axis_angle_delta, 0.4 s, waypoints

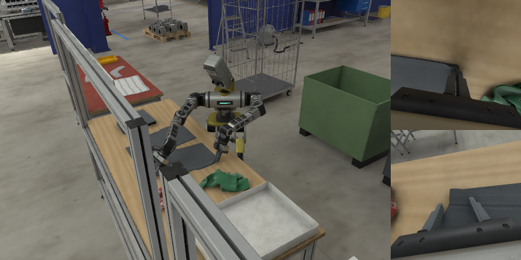R 723 -437 819, 48 -54 -70, -75 -66 0, 60. L 579 -44 817, 17 -30 -94, 88 48 0, 4. Base. Camera 2153 45 1977, -85 -12 -51, -10 99 -6

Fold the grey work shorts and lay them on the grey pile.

right position: 0.0 0.1 -0.9; rotation: 0.60 0.78 -0.17 0.1
left position: -0.1 0.0 -0.5; rotation: -0.61 0.71 -0.35 0.7; gripper: 0.6
base: 0.0 0.0 0.0
